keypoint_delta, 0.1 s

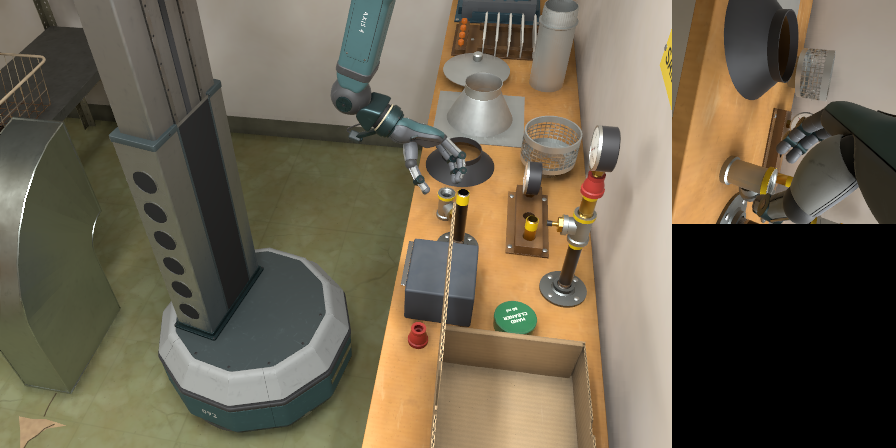R 155 795 925, 30 64 -70, 92 0 40, 50, tips 15 15 124, 21 80 125, 4 79 125. Base. Camera 862, -4 70 72, 100 5 0

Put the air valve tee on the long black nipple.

R506510489493500498502500499t500500500i500499499m500500500 B500500500
